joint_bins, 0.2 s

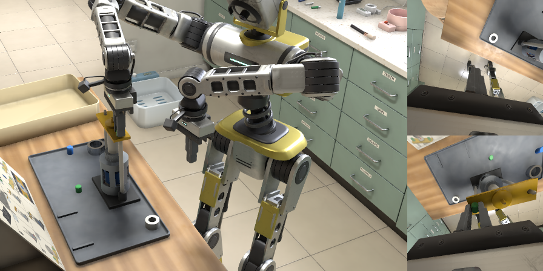R joints 122 31 -117 96 -64 79 83, 455 -134 1094, 1 0 -100, -45 -89 -1, 17. L joints 121 25 -114 104 -65 76 -122, 407 76 1080, 0 1 -100, -21 -98 -1, 0. Torso joints 463. Camera 1332 833 1909, -66 -52 -54, -64 77 4

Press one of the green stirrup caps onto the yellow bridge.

124 128 126 128 125 124 128 0 127 127 128 127 128 128 127 0 128
